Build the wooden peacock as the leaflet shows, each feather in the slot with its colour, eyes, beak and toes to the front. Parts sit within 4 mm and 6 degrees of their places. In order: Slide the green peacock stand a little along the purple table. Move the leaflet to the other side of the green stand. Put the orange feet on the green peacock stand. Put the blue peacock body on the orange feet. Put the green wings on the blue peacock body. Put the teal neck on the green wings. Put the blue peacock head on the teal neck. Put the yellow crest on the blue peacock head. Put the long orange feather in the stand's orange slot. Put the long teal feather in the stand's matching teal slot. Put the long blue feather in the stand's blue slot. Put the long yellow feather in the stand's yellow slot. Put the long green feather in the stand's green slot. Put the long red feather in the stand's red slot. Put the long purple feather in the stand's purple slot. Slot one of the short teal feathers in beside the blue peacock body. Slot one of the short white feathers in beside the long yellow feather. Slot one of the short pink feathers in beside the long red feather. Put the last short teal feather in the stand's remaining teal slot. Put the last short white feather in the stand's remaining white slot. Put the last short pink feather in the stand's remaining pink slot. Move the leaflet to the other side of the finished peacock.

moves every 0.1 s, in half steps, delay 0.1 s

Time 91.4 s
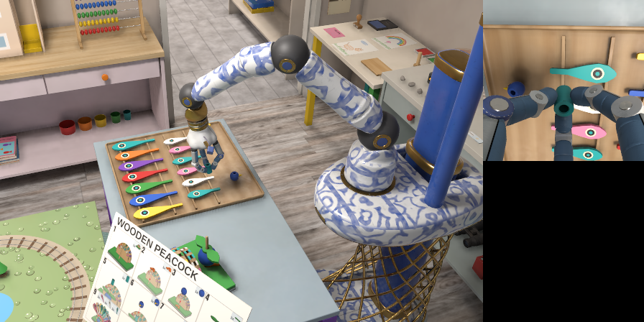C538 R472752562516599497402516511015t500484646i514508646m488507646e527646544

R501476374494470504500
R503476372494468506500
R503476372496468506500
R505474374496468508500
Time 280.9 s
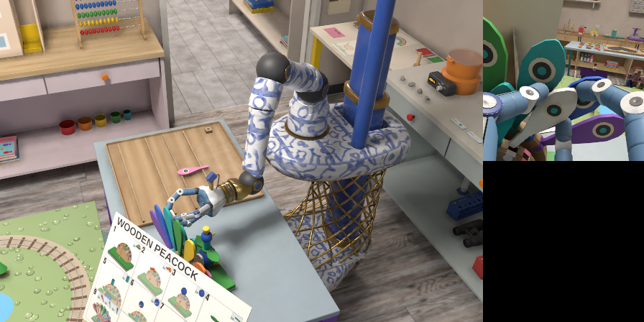C538 R454744500417501444449542575035t500475646i522510646m477514647e519672572

R504510494i497500500m504493498
R504512492
R506512494i495497498
R506510494i493494497m503495499
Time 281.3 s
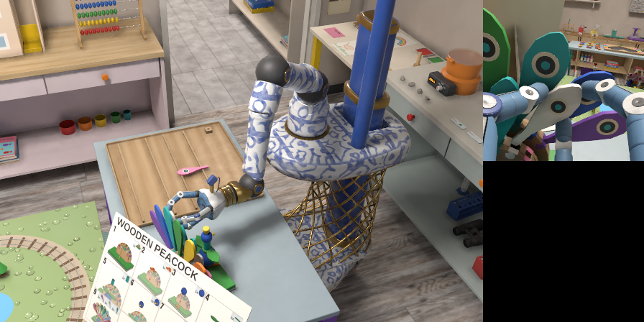C538 R454746499417501444449542575037t500474647i525515648m478512646e519674571

R504508496
R502506496i494491497m501498500
hold
Ri495490497m501499500
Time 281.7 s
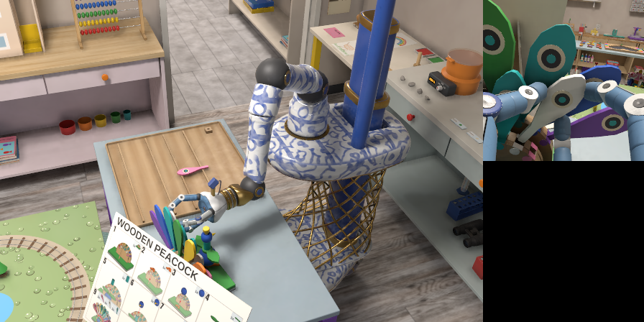C538 R455747499417501444449542575037t500474647i524516647m479511646e519675570

hold
R500502500
hold
R498496504
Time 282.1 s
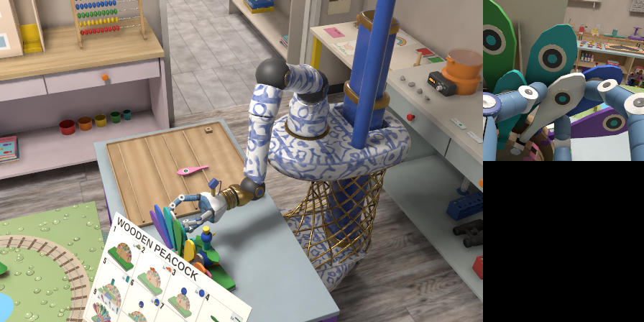C538 R455747498418501443449542575037t500473647i525515647m479511646e519675570

R496488508m501500499
R494482510
R494482508
R496490504i493493497m502497499
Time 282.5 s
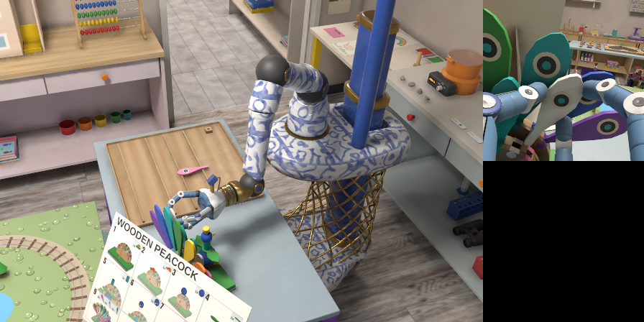C538 R454744500418501443449542575037t500474647i525513647m478513646e519672572

R498496502
Re506500496
hold
hold
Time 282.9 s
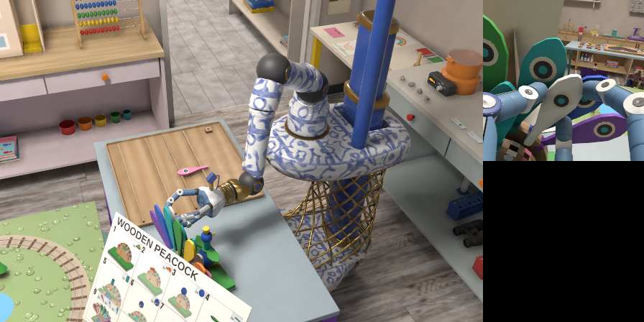C538 R454744500418501443449542575037t500474647i524514647m478513646e519671572

R500500502498502498500
R500500502496502496500
R500500500492500494500
R502500502490500492500
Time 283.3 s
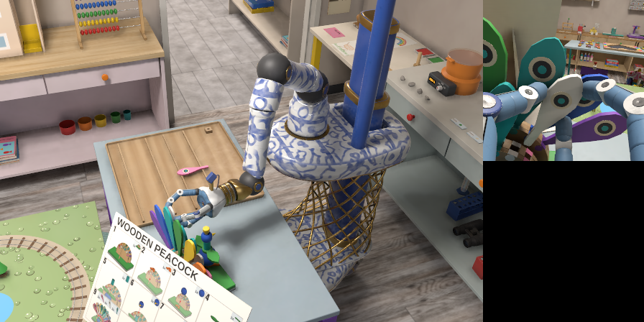C538 R454744500417502444451545574037t500474647i524514647m478513646e519671572

R502500504490502490500
R502498502488502488500
R500498502492502492500
Rm501497500
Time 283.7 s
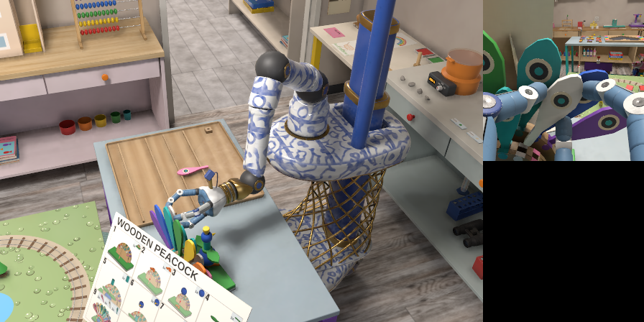C538 R454744501417503445455554571037t500474647i524514647m478513646e518671574

hold
hold
R504504498
R506508496
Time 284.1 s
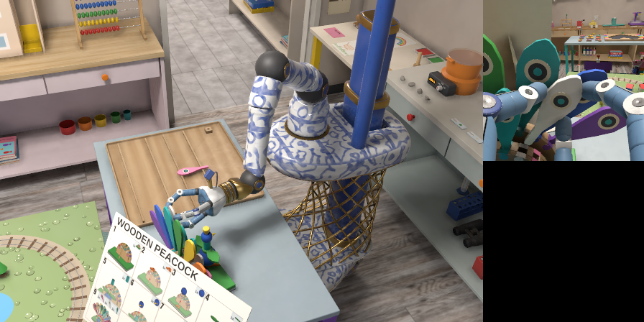C538 R454744501417504445456555571037t500474647i524514647m477513647e518671573

R504508496
R504508496
R504508494
R502508494
